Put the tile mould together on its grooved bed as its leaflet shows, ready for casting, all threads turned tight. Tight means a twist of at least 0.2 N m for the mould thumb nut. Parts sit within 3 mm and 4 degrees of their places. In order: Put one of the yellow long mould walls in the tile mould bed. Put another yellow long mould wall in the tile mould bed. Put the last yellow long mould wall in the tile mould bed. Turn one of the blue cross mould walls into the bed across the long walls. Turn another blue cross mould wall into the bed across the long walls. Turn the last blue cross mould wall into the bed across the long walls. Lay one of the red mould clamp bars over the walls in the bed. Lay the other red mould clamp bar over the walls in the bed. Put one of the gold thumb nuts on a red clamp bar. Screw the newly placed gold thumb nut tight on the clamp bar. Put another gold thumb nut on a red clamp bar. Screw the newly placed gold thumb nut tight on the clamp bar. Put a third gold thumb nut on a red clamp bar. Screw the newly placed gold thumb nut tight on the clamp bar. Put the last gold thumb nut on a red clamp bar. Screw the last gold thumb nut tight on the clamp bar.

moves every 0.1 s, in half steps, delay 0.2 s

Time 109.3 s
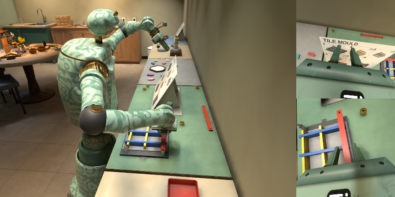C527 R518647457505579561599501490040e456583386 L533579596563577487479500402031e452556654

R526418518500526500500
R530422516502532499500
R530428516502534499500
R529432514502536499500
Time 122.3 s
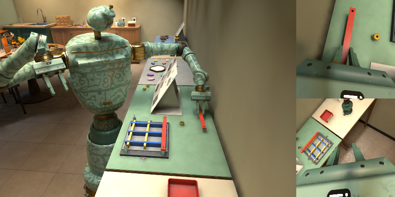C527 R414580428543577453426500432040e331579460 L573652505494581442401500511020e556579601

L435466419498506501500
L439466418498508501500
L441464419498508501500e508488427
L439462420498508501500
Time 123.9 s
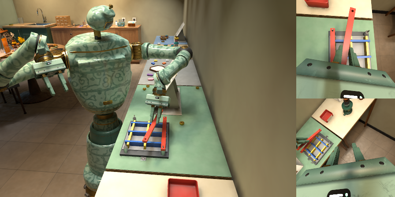C527 R414580428543577453426500432040e331579460 L502632452481581445406500534020e552573544

L397510469498508501500e448504427
L399508466500508500500
L401508466500508500500
L400504464498508501500
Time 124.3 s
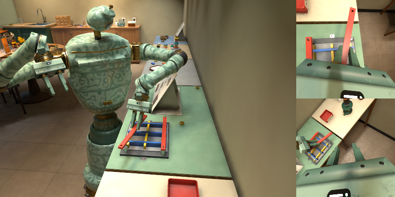C527 R414580428543577453426500432040e331579460 L479635445477581446408500539020e542575528

L400504464498508501500
L400502464498508501500
L400500464498506501500
L400500464500506500500
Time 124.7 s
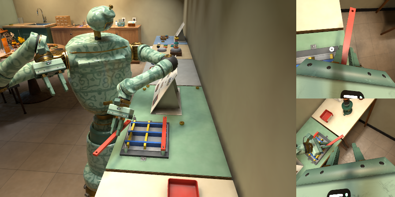C527 R414580428543577453426500432040e331579460 L457636437474581448411500545020e527577514

L404500464500506500500
L414498467498506501500
L436496474
L458496483498502501500
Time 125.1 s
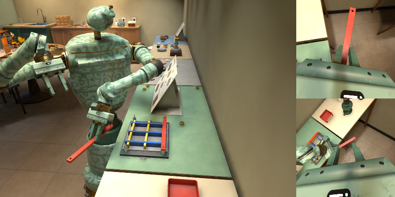C527 R414580428543577453426500432040e331579460 L436637428472582450413500549020e508579503

L480498492
hold
hold
hold
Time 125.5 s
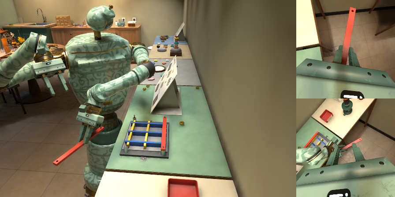C527 R414580428543577453426500432040e331579460 L427637425471581449414500550020e497581501

hold
hold
L503498503
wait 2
L498498501
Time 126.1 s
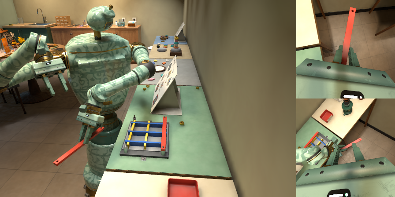C527 R414580428544577453426500432040e331579460 L428637425471581449413500550020e497581501

hold
B498501503
B493502515
B487503531
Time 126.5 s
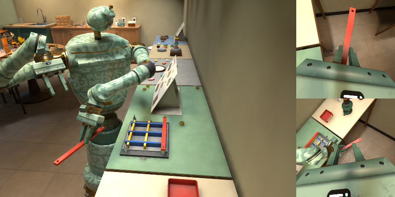C527 R414580428544577453426500432040e331579460 L428637425471581449414500550020e497581501

B480504545
B475505556
B472506564
B470507568
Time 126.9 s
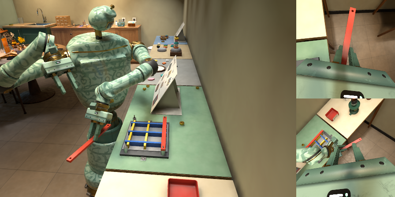C527 R425580433548577457433500426040e340579458 L439637432475581447409500542020e502581513

B470506567
B473505561
B477505552
B483504538
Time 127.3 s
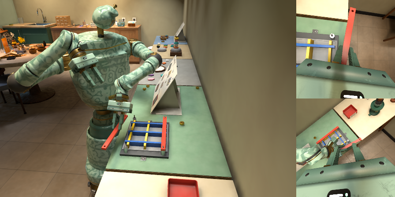C527 R449580451555577467449500414040e361579458 L463637452486581443403500524020e508581544

B490503523
hold
hold
hold
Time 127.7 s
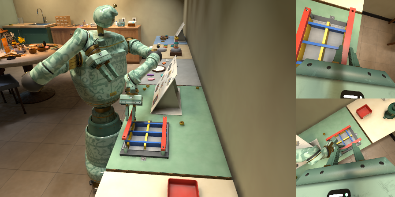C527 R462580463559577474459500409040e373579459 L475637466493581442401500512020e509581562

hold
hold
hold
hold
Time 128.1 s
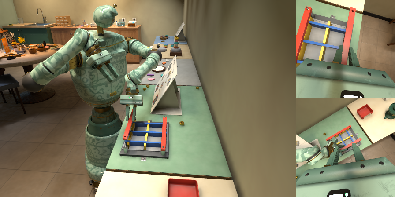C527 R462580463559577474459500409040e373579459 L475637466493581442401500512020e509581563

E496500
E479500
E451499
E419499
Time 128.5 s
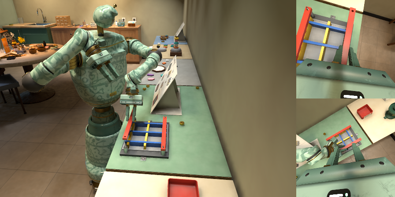C527 R462580463559577474459500409040e373579459 L475637466493581442401500512020e509581563

E389498
E366498
E351497
E347497
